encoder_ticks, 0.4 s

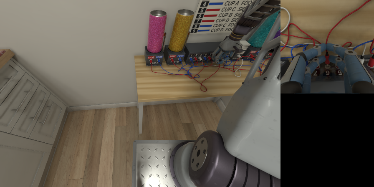R joints 29 45 80 0 54 -124, 883 -323 49, 2 0 -100, -7 100 -1, 0, tips 18 -8 144, 18 3 144, -18 10 146, -18 -12 146. Torso joints 353. Base. Head 0 55. Camera 304 190 493, 58 0 -82, 0 -100 0
2380,2564,2954,2052,2663,642,0,18,-8,144,18,3,144,-18,10,146,-18,-12,146,353,0,0,2048,2048,2672

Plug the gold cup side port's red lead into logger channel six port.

2375,2572,2937,2051,2671,647,0,18,6,137,18,-17,131,-18,-16,131,-18,16,131,353,0,0,2048,2048,2671
